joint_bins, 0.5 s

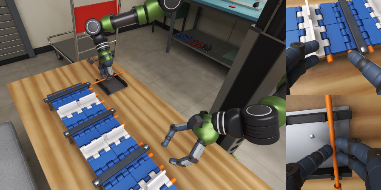R joints 16 31 42 33 -96 55, 584 -300 34, 0 0 -100, 27 -96 0, 1, tips 0 -9 145, 12 10 147, -12 10 146. L joints 15 -13 100 59 -67 39, 535 220 126, 77 -3 -64, -4 -100 0, 40, tips 0 29 146, 12 -28 146, -12 -28 147. Torso joints 813. Base. Camera 742 414 581, -34 -65 -68, -91 40 7

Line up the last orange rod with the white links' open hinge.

124 116 158 131 115 141 0 128 132 126 128 124 126 128 124 126 128 128 128 128 128 128 81 128 128 128 128 128 128 128 128 128 128 128 128 128
